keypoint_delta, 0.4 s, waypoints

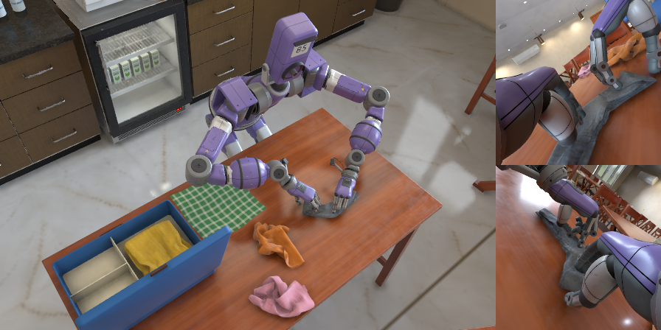R 286 1465 1028, 18 98 -3, 92 -18 -35, 46, tips 15 16 124, 21 77 126, 4 77 125, -13 78 122. L 393 1469 1004, -19 85 -49, 30 53 79, 0, tips 21 -44 80, 17 -48 125, 6 -43 74, -10 -40 66. Base. Camera 1486, 3 77 64, 100 -3 0

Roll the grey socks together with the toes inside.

R497502502512500494503498498t500503500i500498500m500498500r500498500 L500500500t500500500i500500500m500500501r500500500
